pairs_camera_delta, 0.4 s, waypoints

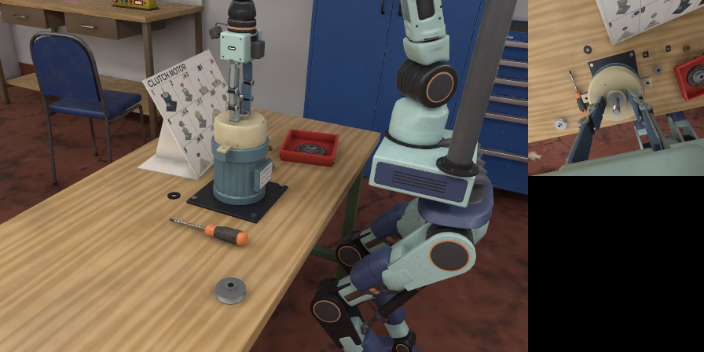R -57 -161 1086, -4 89 46, 41 -41 82, 51. Base. Camera 606, 4 -88 -46

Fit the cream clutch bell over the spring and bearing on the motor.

position x=+1 y=-6 z=-2 rotation rx=+0.0 ry=+0.1 rz=+0.0 grip=+5 | base forward=+0 left=+0 turn_left=+0.0
